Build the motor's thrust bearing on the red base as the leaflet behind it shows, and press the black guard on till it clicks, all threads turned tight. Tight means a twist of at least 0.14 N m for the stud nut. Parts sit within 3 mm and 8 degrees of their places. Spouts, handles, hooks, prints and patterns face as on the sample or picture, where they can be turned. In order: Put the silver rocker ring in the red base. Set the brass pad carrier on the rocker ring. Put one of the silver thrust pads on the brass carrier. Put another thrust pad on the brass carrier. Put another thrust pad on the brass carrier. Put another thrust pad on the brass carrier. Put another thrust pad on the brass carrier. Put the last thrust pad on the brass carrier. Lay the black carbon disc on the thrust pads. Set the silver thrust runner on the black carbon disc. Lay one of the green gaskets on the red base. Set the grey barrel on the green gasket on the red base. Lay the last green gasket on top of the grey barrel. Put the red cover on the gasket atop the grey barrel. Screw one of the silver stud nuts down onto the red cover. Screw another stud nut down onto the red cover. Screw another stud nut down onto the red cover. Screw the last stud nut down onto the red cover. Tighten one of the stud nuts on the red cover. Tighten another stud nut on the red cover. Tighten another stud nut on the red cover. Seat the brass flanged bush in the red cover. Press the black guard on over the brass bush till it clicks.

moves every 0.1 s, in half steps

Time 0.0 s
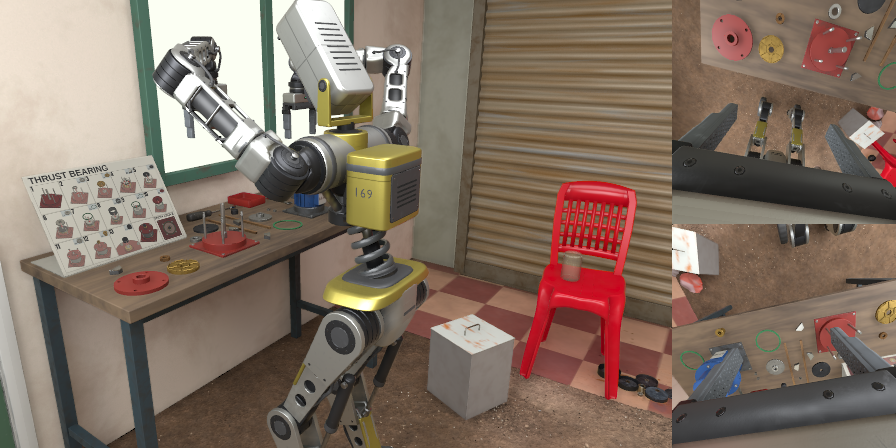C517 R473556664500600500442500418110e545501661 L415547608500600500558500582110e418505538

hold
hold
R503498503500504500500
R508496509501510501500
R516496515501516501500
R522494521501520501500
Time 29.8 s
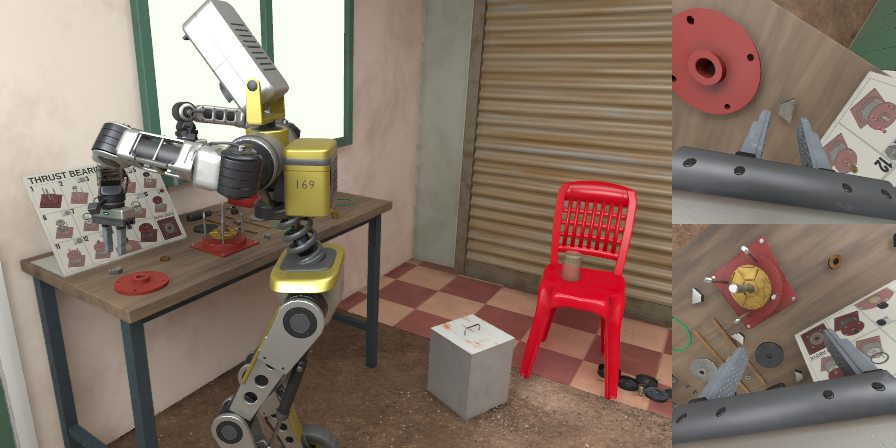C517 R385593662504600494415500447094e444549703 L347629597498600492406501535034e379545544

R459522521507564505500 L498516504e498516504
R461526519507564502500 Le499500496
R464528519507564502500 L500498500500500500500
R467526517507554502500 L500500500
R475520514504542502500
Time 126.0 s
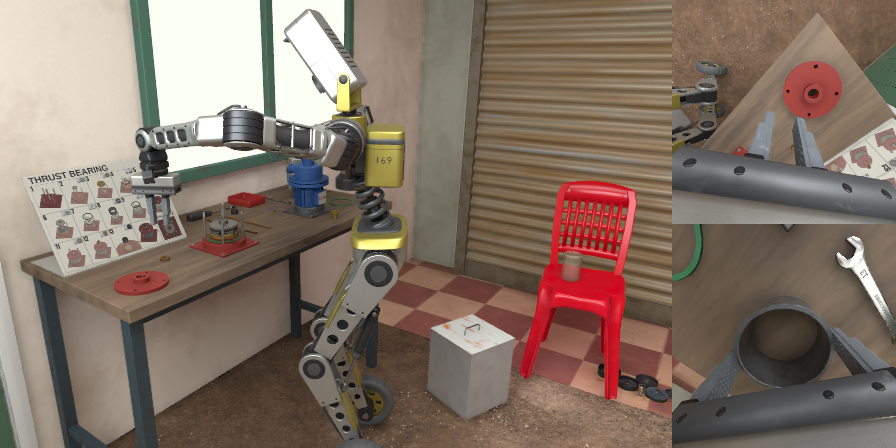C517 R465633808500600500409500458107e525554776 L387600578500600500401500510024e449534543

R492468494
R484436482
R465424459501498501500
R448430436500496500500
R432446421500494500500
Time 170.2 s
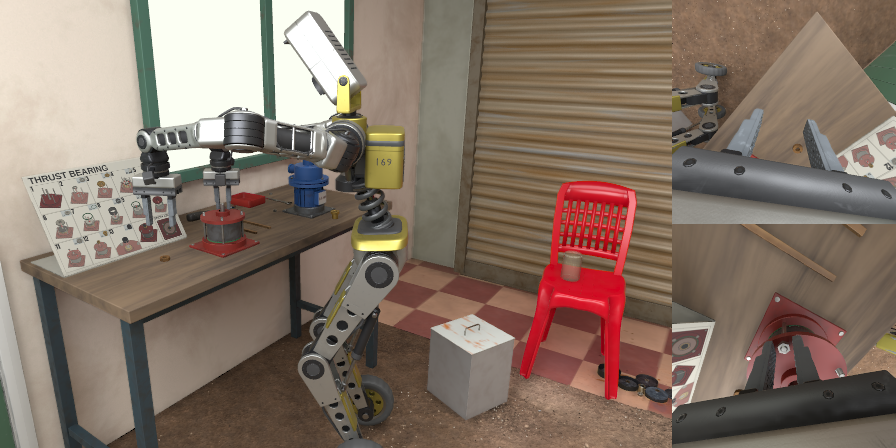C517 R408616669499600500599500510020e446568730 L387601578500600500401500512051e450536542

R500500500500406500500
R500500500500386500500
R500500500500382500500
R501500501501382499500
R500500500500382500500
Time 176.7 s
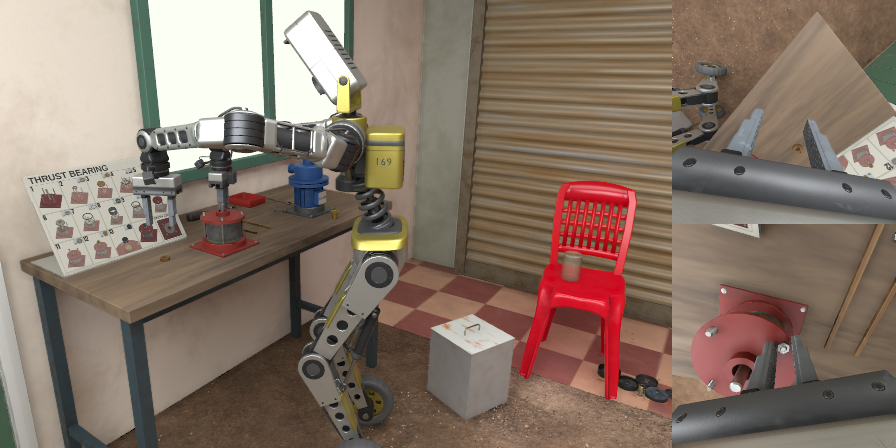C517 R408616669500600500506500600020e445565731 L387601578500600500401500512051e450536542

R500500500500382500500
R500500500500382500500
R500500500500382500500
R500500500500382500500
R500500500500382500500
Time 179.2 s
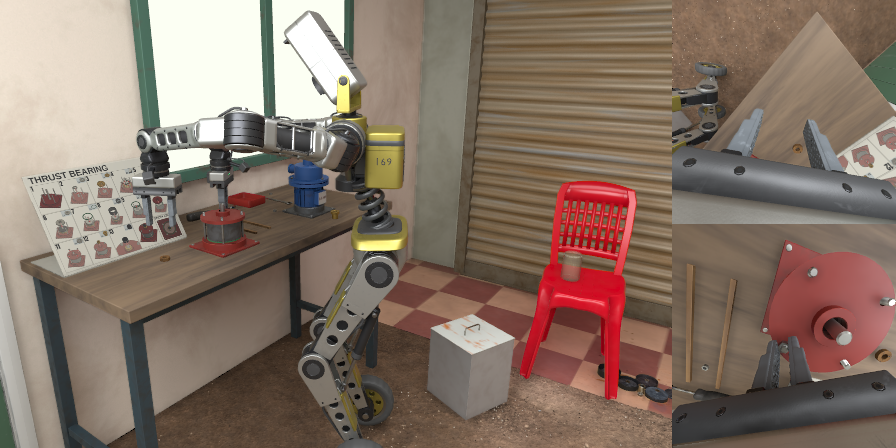C517 R409616669500600500481500402012e445561731 L387601578500600500401500512051e450536542

R499500501500620500500
R499500501500620500500
R499500501500620500500
R499500501500620500500
R500500503500620500500
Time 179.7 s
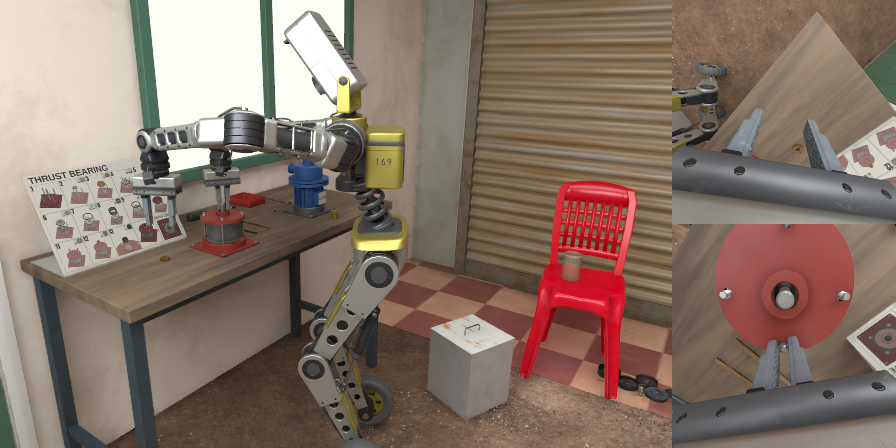C517 R408616668500600500404500472012e445562731 L387601578500600500401500512051e450536542

R500500503500620500500
R500500503500620500500
R501500501501618499500
R501500501501618499500
R501500501500620500500
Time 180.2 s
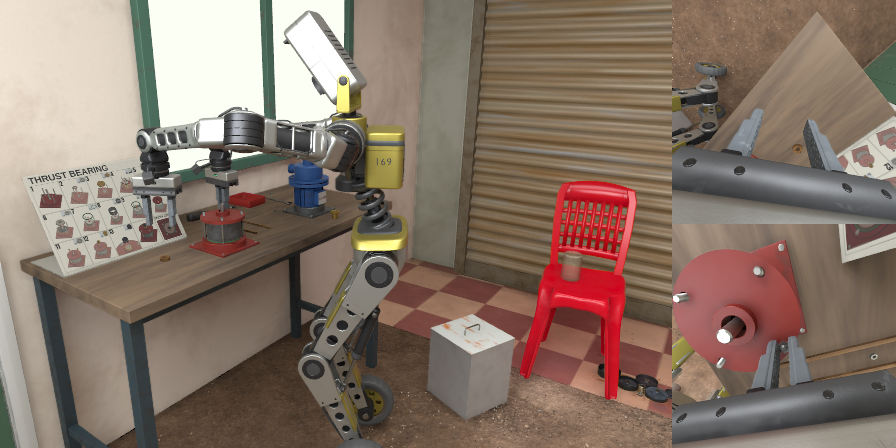C517 R408616669500600500430500572012e445564731 L387601578500600500401500512051e450536542

R501500501500620500500
R501500501500620500500e500500500
R501500501500620500500
R501500501500618500500
R501500501499618499500
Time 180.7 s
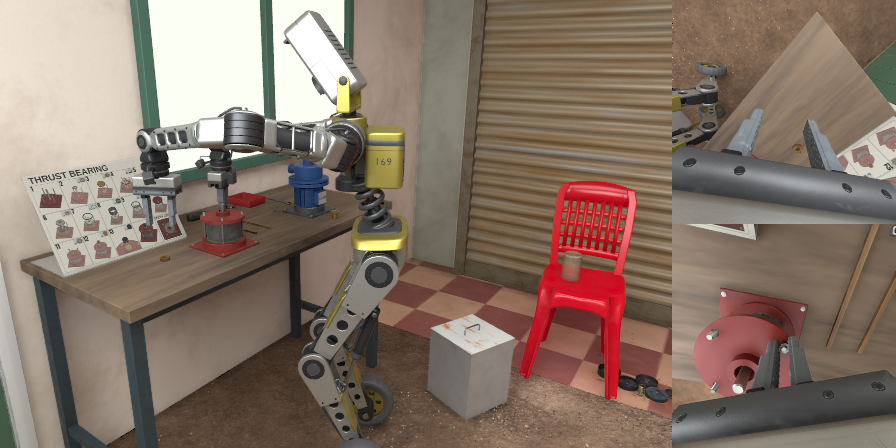C517 R408616669499600500532500595012e445565731 L387601578500600500401500512051e450535542

R501500501499620499500
R501500501501620499500
R500500500501620499500
R500500500500612500500
R500500500500570500500
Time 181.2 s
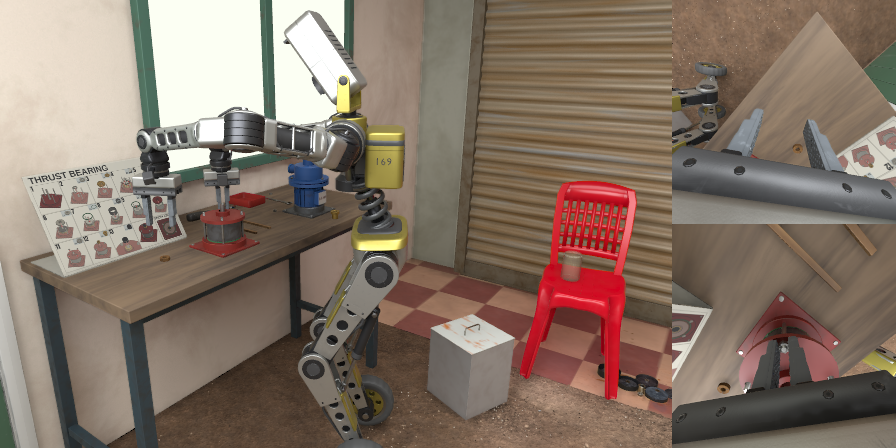C517 R408616669500600500599500517012e446568730 L387601578500600500401500512051e450535542

R500500500500526500500
hold
hold
R500500500500496500510
R500500500500484500508
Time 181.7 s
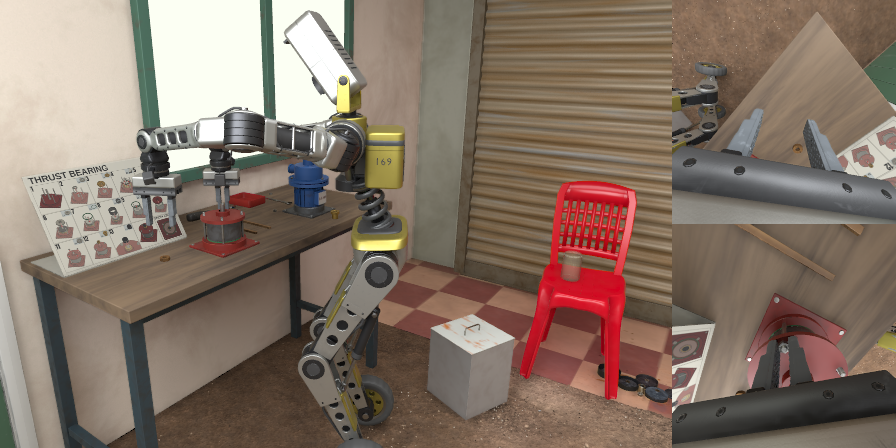C517 R408616669500600500600500507012e446568730 L387601578500600500401500512051e450535542

R500500500500446500500
R500500500500406500500
R500500500500386500500
R500500500500382500500
R500500500500382500500
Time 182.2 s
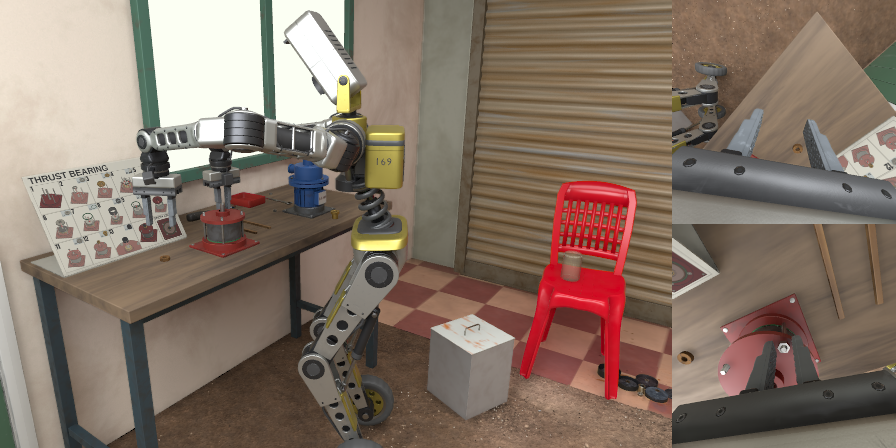C517 R408616669500600500565500576020e445566730 L387601578500600500401500512051e450535542

R500500500500382500500
R500500500500382500500
R500500500500382500500
R500500500500382500500
R500500500500380500500
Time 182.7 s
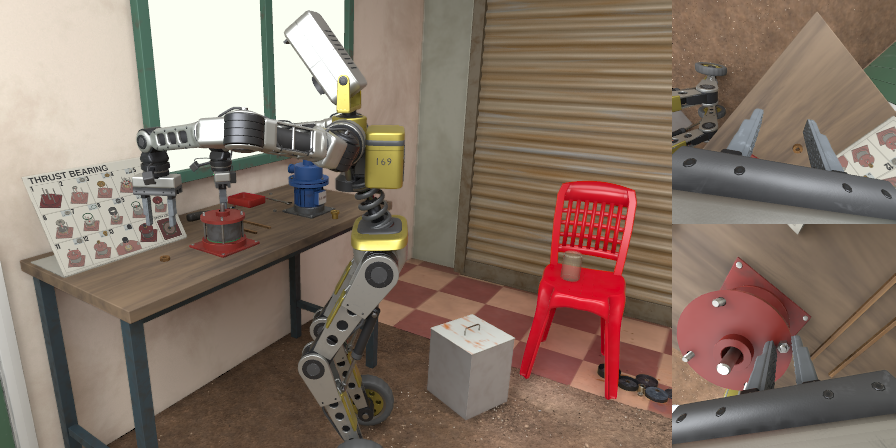C517 R408616669500600500464500593020e445564731 L387601578500600500401500512051e450535542

R500500500500380500500
R500500500500382500500
R500500500500382500500
R500500500500382500500
R500500500500382500500
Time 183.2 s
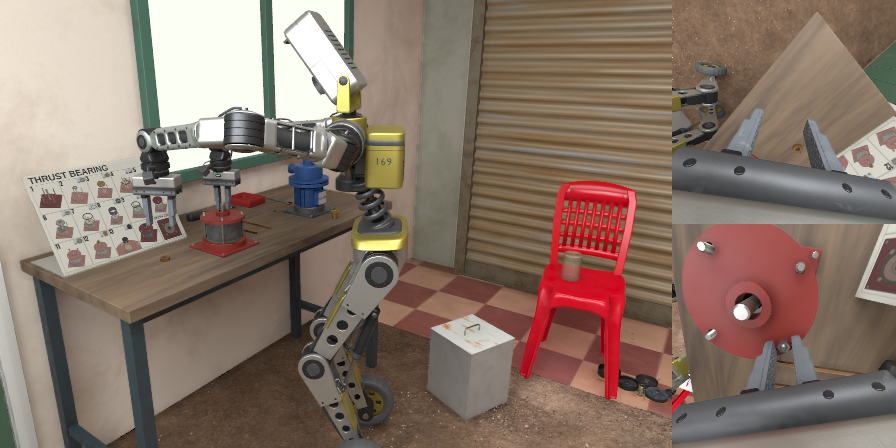C517 R408616669500600500401500512020e445562731 L387601578500600500401500512051e450535542

R500500500500382500500
R500500500500382500500
R500500500500380500500
R500500500500380500500
R500500500500382500500
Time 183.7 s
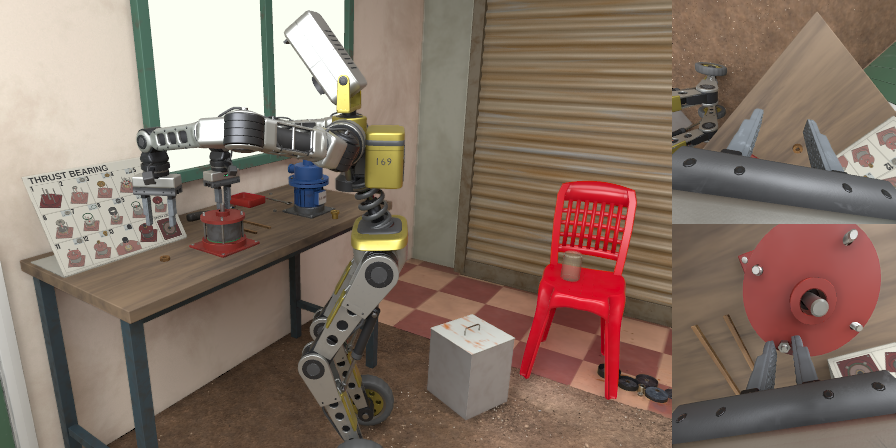C517 R408616669500600500444500417020e445561731 L387601578500600500401500512051e450535542

R500500500500382500500
R500500500500382500500
R500500500500382500500
R500500500500390500500
R500500500500430500500
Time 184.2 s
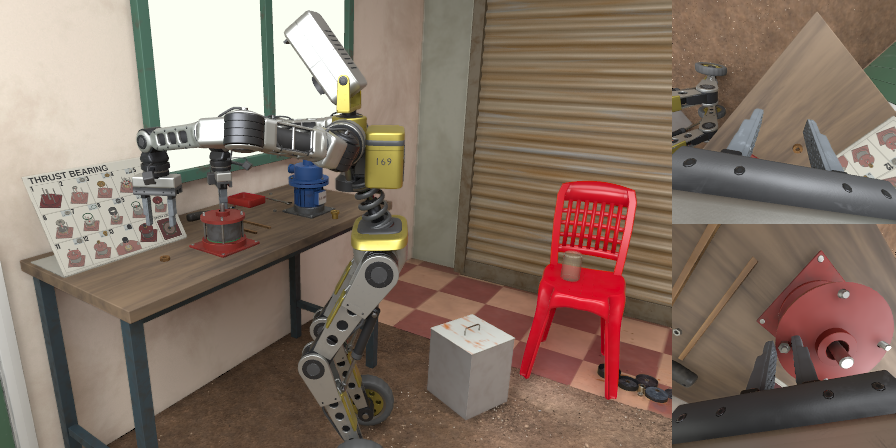C517 R408616669500600500544500410020e445560731 L387601578500600500401500512051e450535542

R500500500500472500500
hold
hold
R500498500500546500489
R500500500500590500500
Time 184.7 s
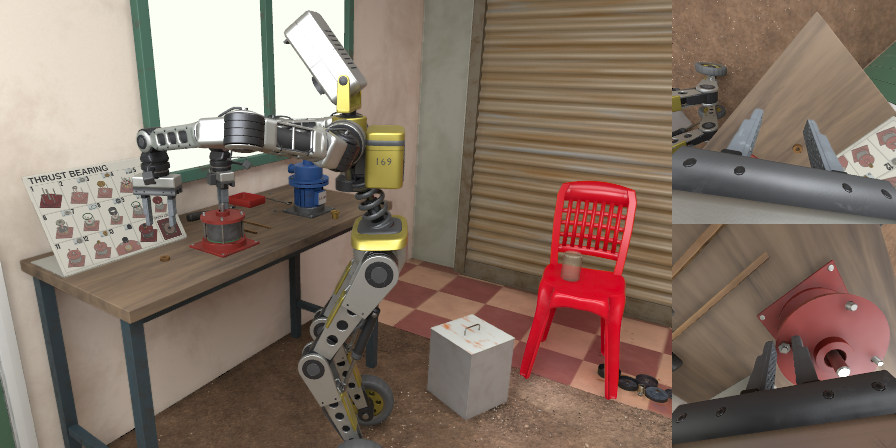C517 R409616669500600500545500411012e445560731 L387601578500600500401500512051e450535542

R500500500500610500500
R500500500500612500500
R500500500500612500497
R499500501500610500497
R499500501500610500497
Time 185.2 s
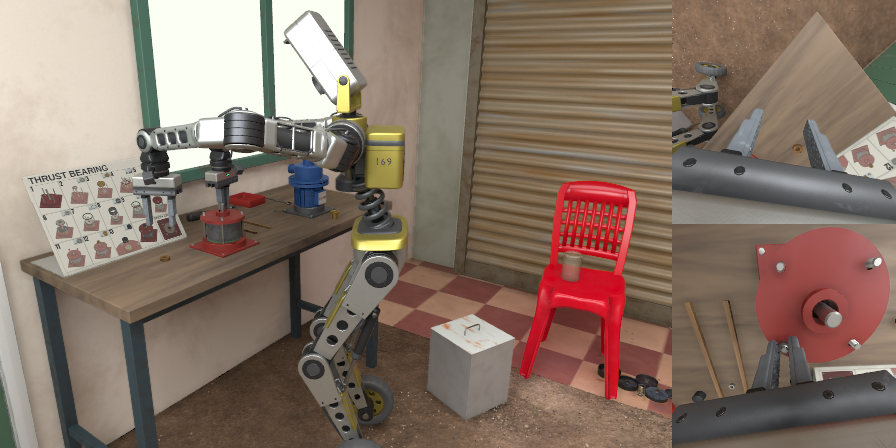C517 R408616669500600500448500414012e445561731 L387601578500600500401500512051e450535542

R499500501500612500505
R499500501500612500500
R499500501500610500500
R500500503500610500500
R501500501500612500500
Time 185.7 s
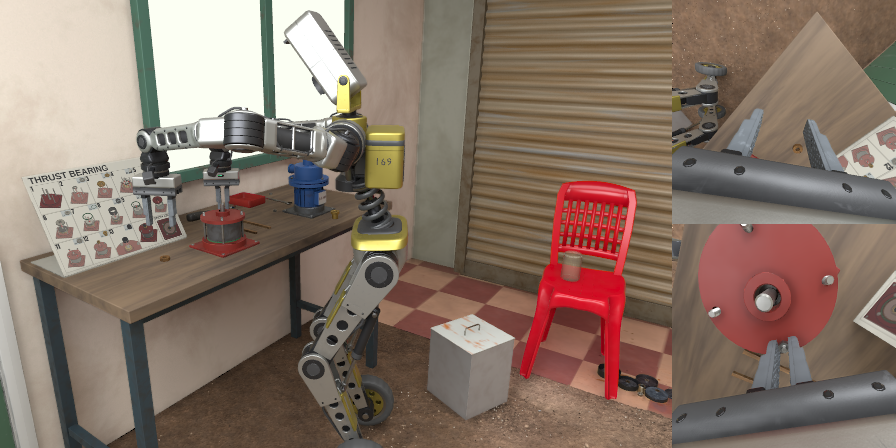C517 R408616669500600500400500499012e445563731 L387601578500600500401500512051e450535542

R501500501500612500500
R501500501500610500500
R501500501500610500500
R501500501500612500500
R501500501500612500500e500500500
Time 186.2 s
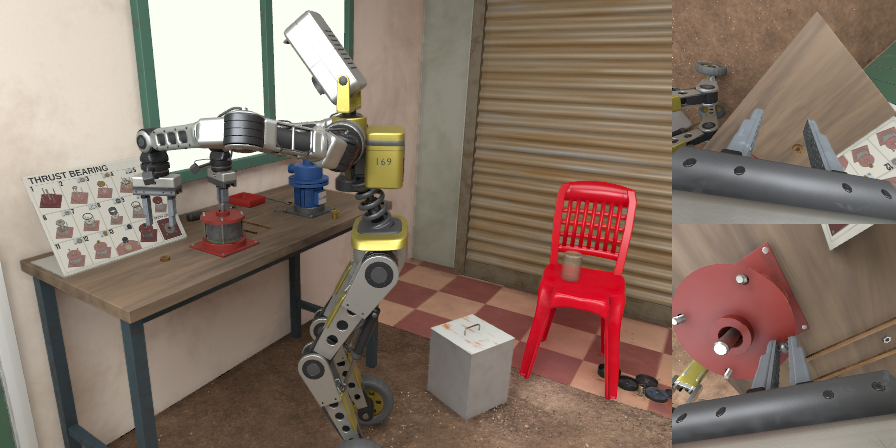C517 R408617669499600500446500584012e445565731 L387601578500600500401500512051e450535542

R501500501499610499500
R501500501499610499500
R501500501501610499500
R501500501501610499500
R501500501500608500500
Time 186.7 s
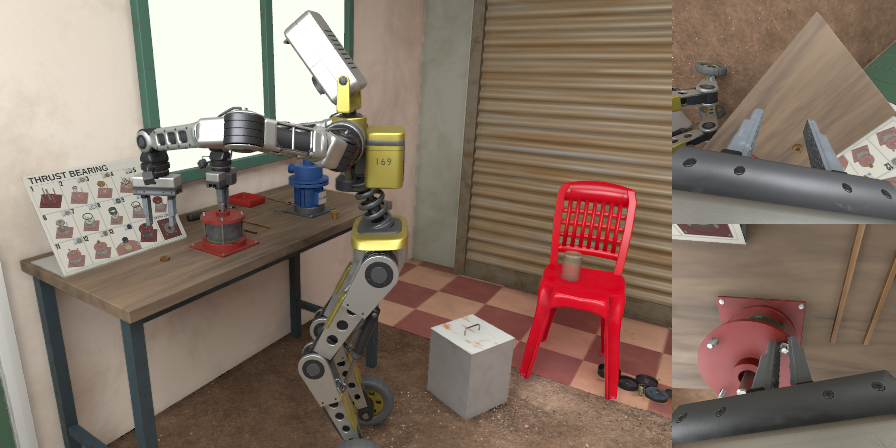C517 R408617669500600500543500590012e445566730 L387601578500600500401500512051e450535542

R501500501500594500500
R500500500500572500500
R500500500500542500500
hold
hold
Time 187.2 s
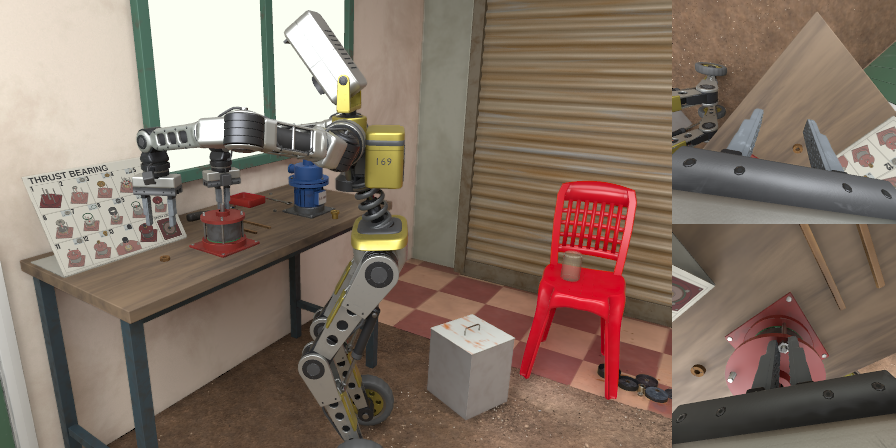C517 R408617669500600500583500555012e446567730 L387601578500600500401500512051e450535542

hold
R500500500500500500512
hold
hold
hold
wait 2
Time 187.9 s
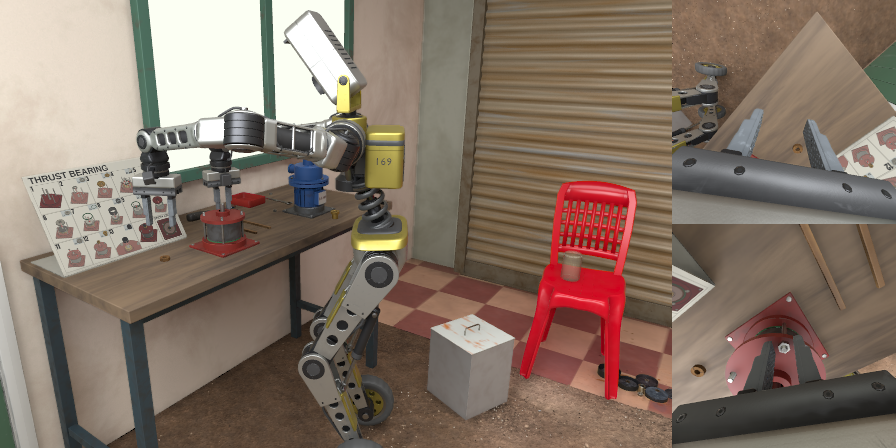C517 R408617669500600500583500555024e446567730 L387601578500600500401500512051e450535542

R504480523500492500540
R510462547500482500540
R513462574500472500540
R517476593499466499526
R517488603499462499500
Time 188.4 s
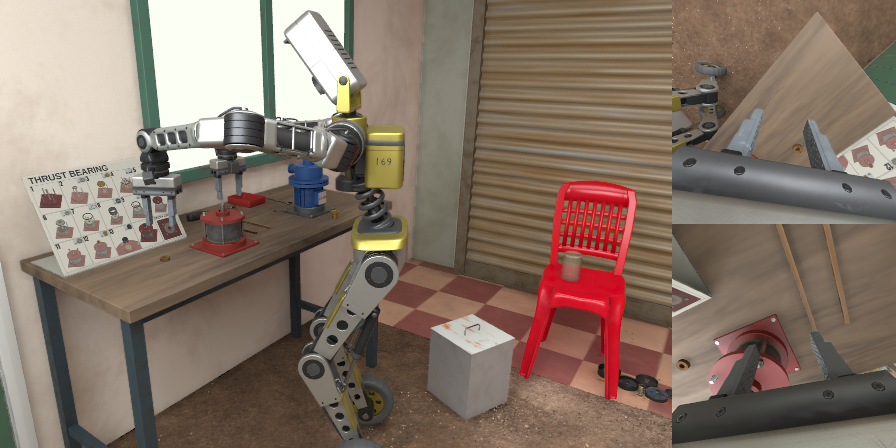C517 R411610686500600500569500572064e451564743 L387601578500600500401500512051e450535542

R519492604500462500500
R520494603501462499500
R520496603501462499500
R519498604500462500500
R519498604500462500500
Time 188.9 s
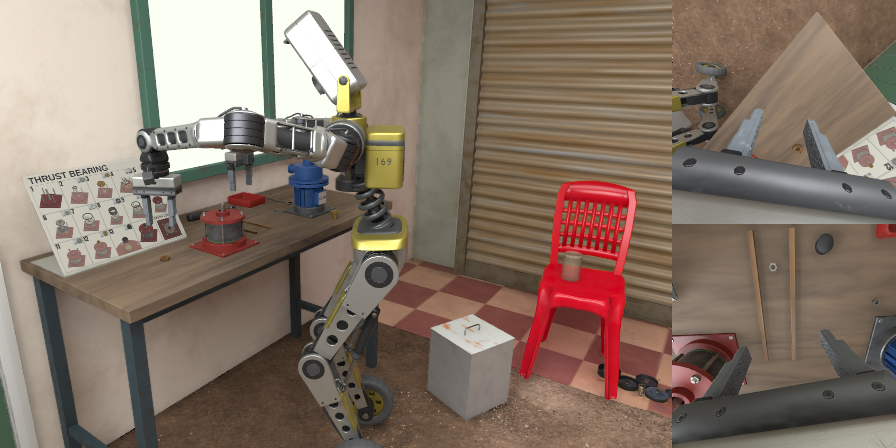C517 R417608714500600499540501591086e468562761 L387601578500600500401500512051e450535542

R519502604500462500500
R517504603500460500500
R519508604501460499500
R519510604501462499500
R519514604500462500500
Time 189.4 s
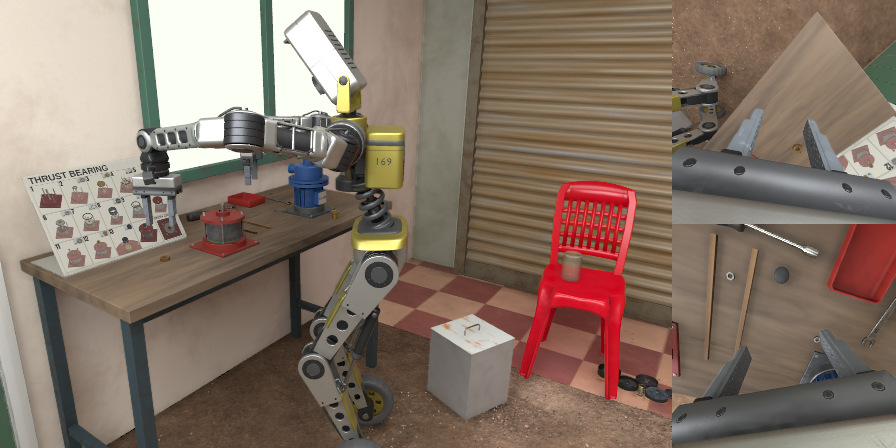C517 R422610741501600499506500600086e485561771 L387601578500600500401500512051e450535542

R517514603501460501500
R517518603501460501500
R519518604500462500500
R519522604500462500500
R520524603500460500500
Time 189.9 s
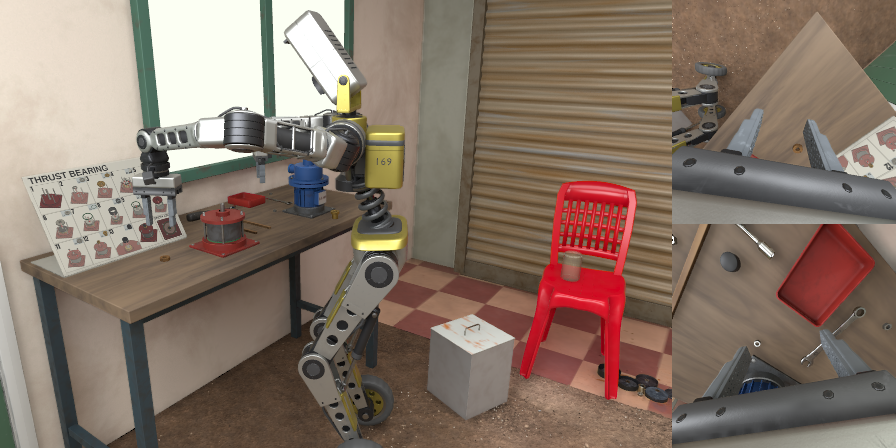C517 R427615769500600499471501596086e498560775 L387601578500600500401500512051e450535542

R519526604501460501500
R519526604501460501500
R517528603501462499500
R519530602501462499500
R519530602500460500500e487500498
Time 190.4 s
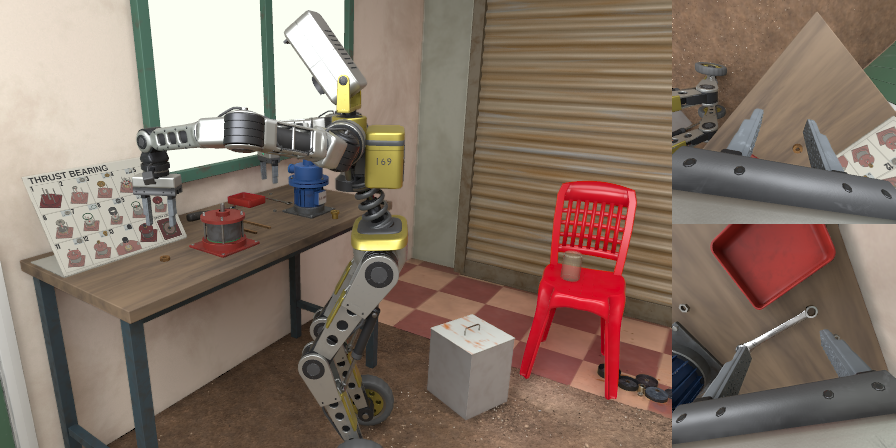C517 R432623797501600499440501580086e500561776 L387601578500600500401500512051e450535542

R519528602501462501500
R514522587501466501500
R512520567501474499500
R507512537501484499500
hold
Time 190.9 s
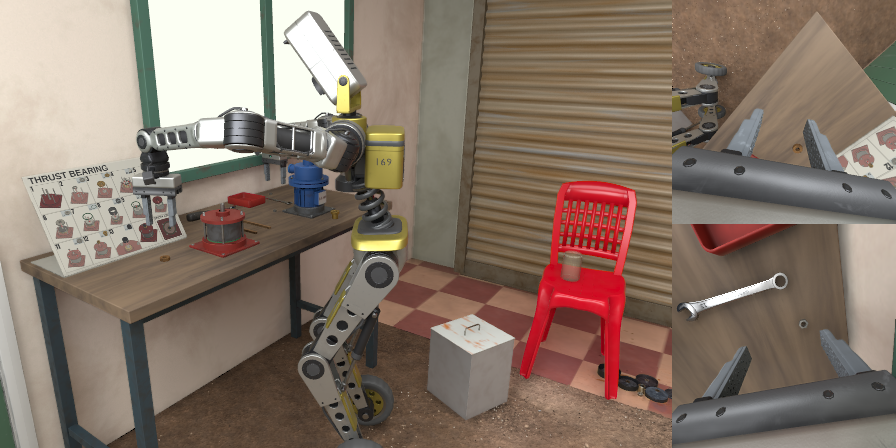C517 R435628814501600500423501564086e494562774 L387601578500600500401500512051e450536542

hold
hold
R500514503501490501500
R503530506500480503500
R504538507499474501500
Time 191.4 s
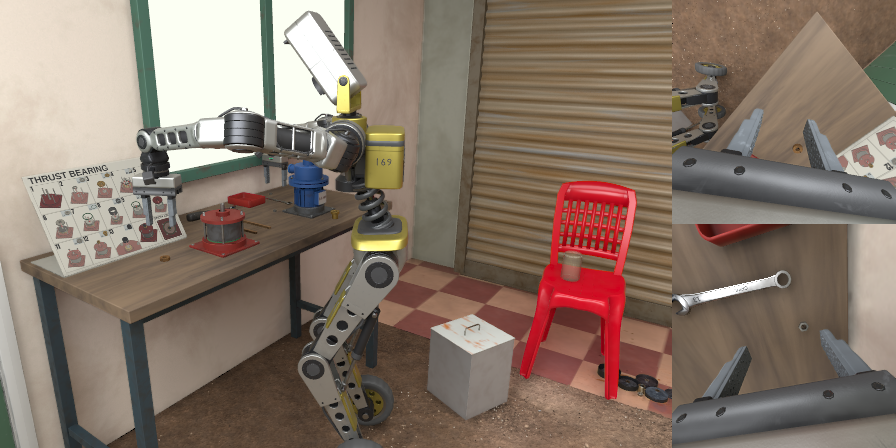C517 R435632815500600500417500556086e494563774 L387601578500600500401500512051e450536542

R503538506500472500500
R501540504500474500500
R501538504500480500500
R503534503500488500500
R500526500
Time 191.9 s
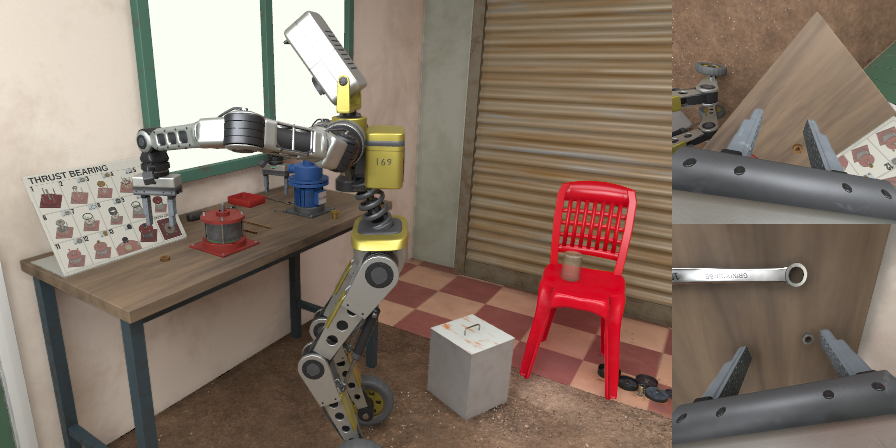C517 R436641816500600500409500540086e490567772 L387601578500600500401500512051e450536542

R501514501
hold
R500500500
hold
R500500500500500500460
R500500500500500500460
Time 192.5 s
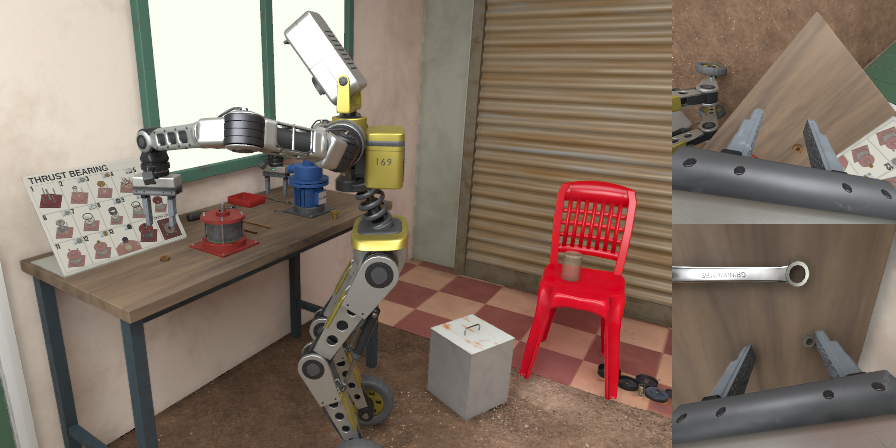C517 R436643816500600500409500540059e490568772 L387601578500600500401500512051e450536542

R499500499500500500460
R499500499500500500460
R500500500500500500460
R500500500
hold
hold
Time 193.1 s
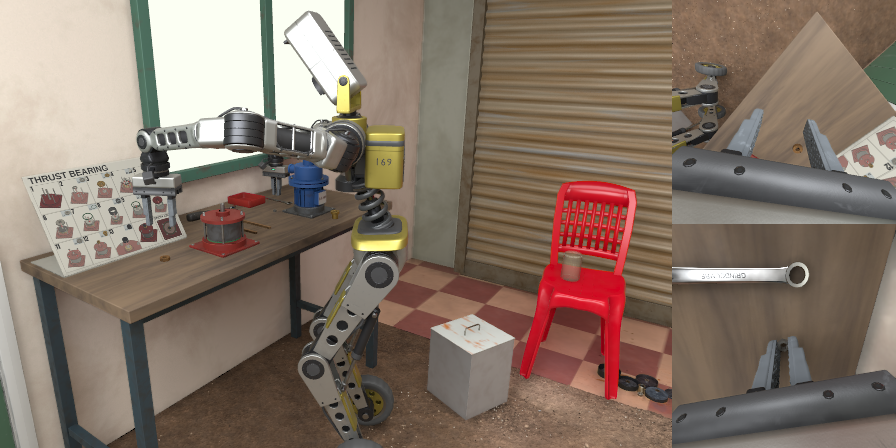C517 R436643816500600500409500541012e490568772 L387601578500600500401500512051e450536542

R497474481500496500500
R495450459500490500500
R492442432500482500500
R489450410500476500500
R487456399500474500500
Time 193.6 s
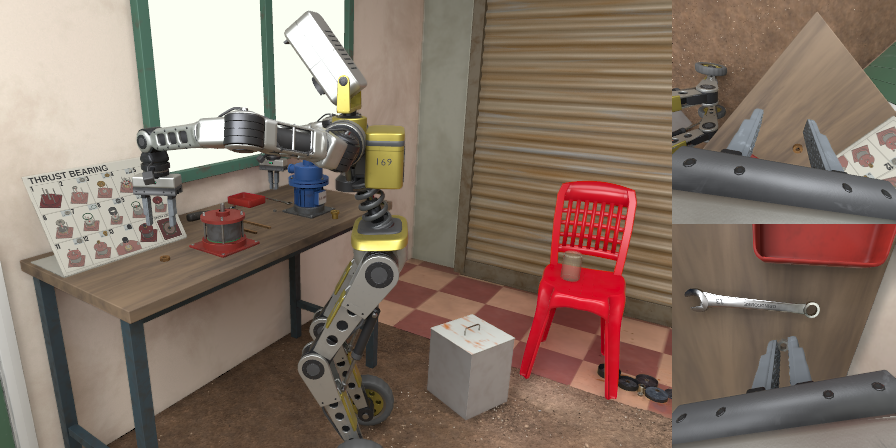C517 R434632803499600500404499529012e500562776 L387601578500600500401500512051e450536542

R487460396499474499500
R486462394499474499500
R486464394499472499500
R487464396500472500500
R486464394499474501500
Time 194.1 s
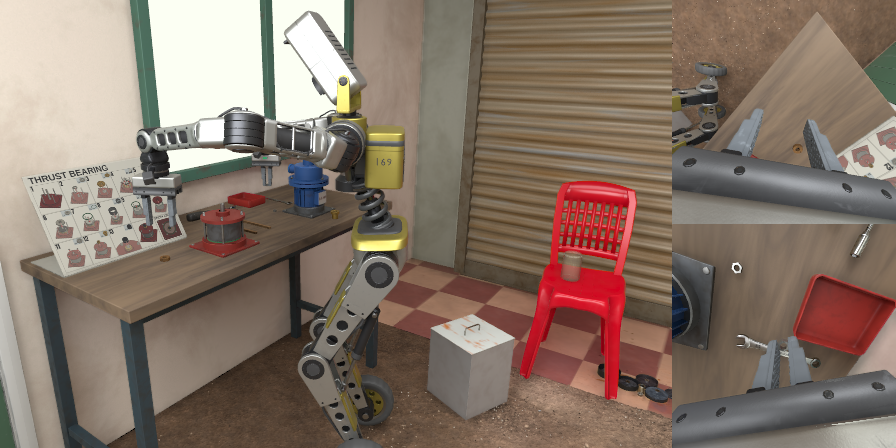C517 R430622775500600501400500505012e502560776 L387601578500600500401500512051e450536542

R486466394497474500500
R486468394499472499500
R486468394499472499500e457496491
R486470394500472500500
R486472394500472500500
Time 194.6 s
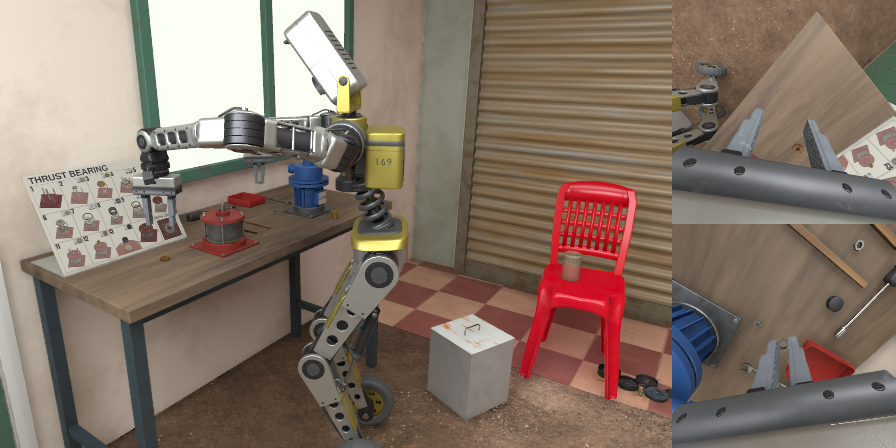C517 R427613747499600500402500480012e493560774 L387601578500600500401500512051e450536542

R486474392499472499500
R486476392499472499500
R486478392500472500500
R486480392500472500500
R486480392500472500500
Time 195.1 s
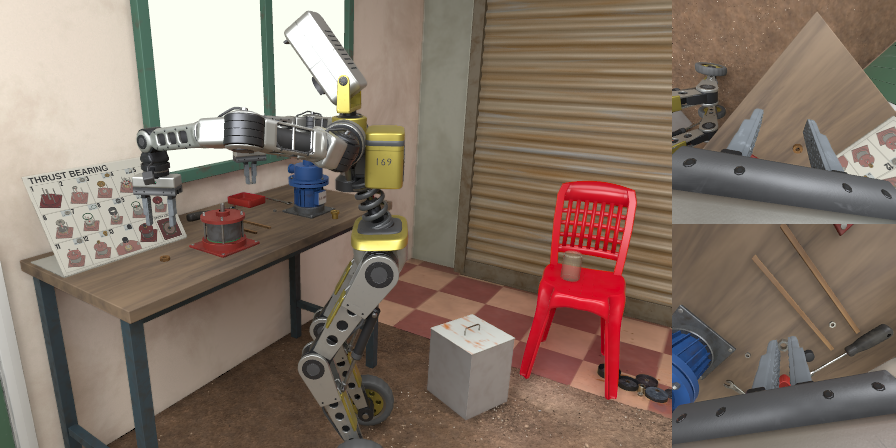C517 R423607718500600501411500455012e475561766 L387601578500600500401500512051e450536542

R486482392499472501500
R486484392497472500500e428492441
R486488392499472499500
R484490390500472500500
R484490390500472500500
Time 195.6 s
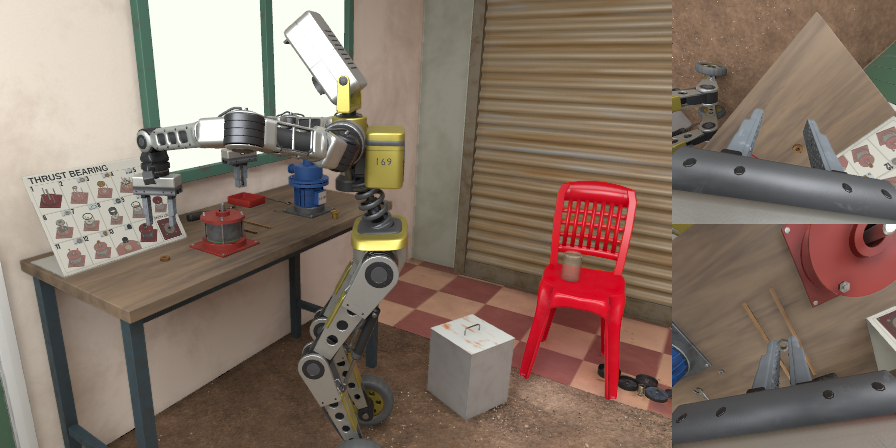C517 R419603689500600501425501434012e456560749 L387601578500600500401500512051e450535542

R486490392500472500500
R487492390499472501500
R487494390499472501500
R486494392499472501500
R486500392500472500500
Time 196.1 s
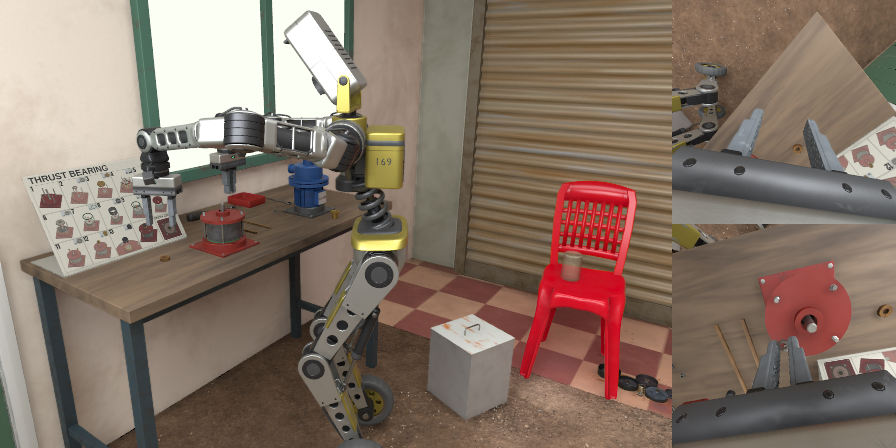C517 R415601660500600500445500417012e443558725 L387601578500600500401500512051e450535542

R486516394500472500500
R488534406499474501500
R492550437499484501500
R494556470499492501500
R498536491
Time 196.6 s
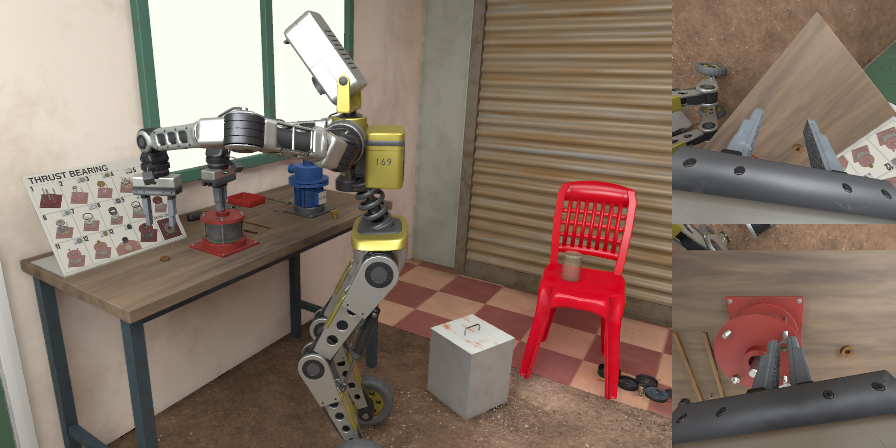C517 R413610640500600501461501408012e439561706 L387601578500600500401500512051e450535542

R499514499
hold
hold
R501504501
R501510501
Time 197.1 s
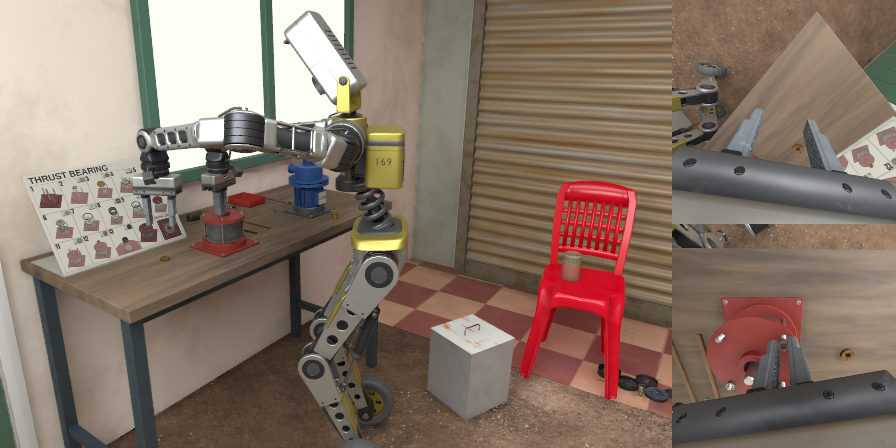C517 R413612639500600500461500408012e440562706 L387601578500600500401500512051e450536542

R501514501
R500512500
R500512500
R500512500
hold
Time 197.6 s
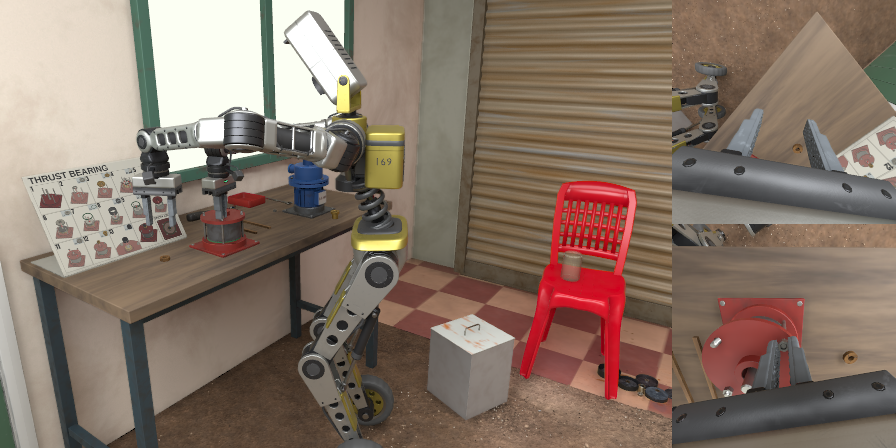C517 R413615640500600500461500408012e440564706 L387601578500600500401500512051e450536542

hold
R503502500500546500506
R503502500500590500500
R503502500500610500500
R501502499500612500500
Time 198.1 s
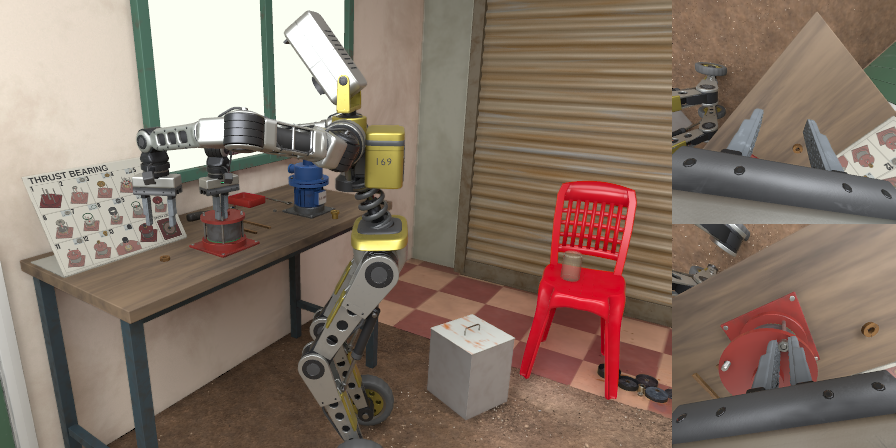C517 R413615640500600500421500439012e440564706 L387601578500600500401500512051e450536542

R501502499499612499500
R501502499499612499500
R499502499500614500500
R499502499500614500500
R499502499500614500500e503518497
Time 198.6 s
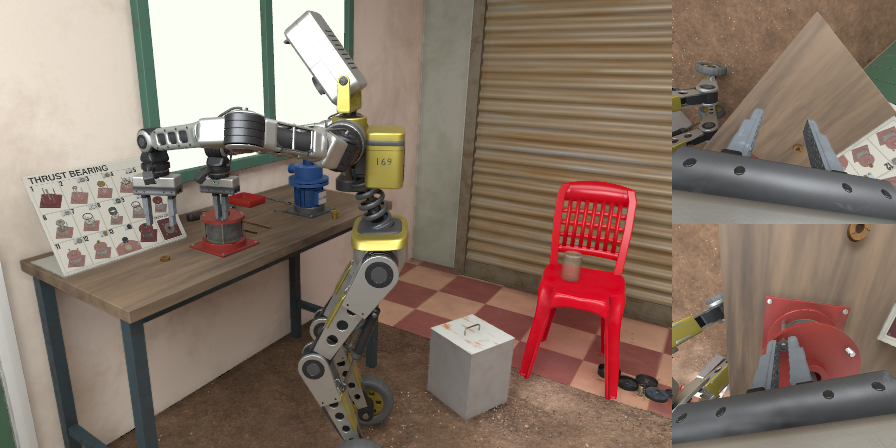C517 R413615640500600500407500536012e440566706 L387601578500600500401500512051e450536542

R499502499500614500500
R499502499500614500500
R497502500501612501500
R497502500501612501500
R497502500501614501500
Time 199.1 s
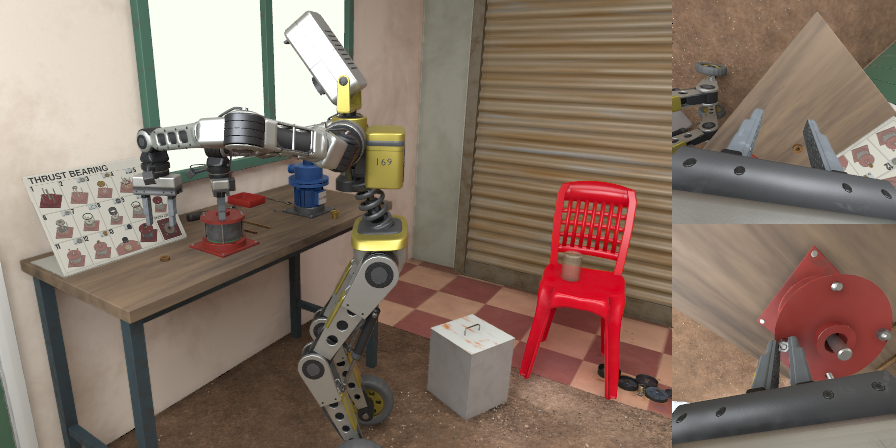C517 R413615640501600500482500598012e441570705 L387601578500600500401500512051e450536542

R496502501500614500500
R496502501500614500500e504520496
R496502501501614501500e503508500
R497502503501614501500
R497502503501614501500e500500500
